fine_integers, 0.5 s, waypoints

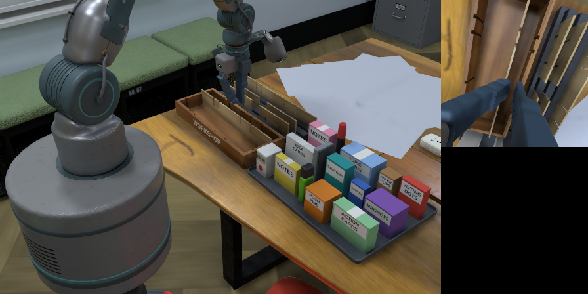R 509 -76 856, 1 -2 -100, 94 -35 1, 10. Base. Camera -513 -756 1556, 66 48 -58, 57 -82 -3
50879,-7554,85565,25681,17774,-60,1000,0,0,0

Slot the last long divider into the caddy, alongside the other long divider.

61002,-11412,85197,25895,17752,-189,1000,10,-11,0
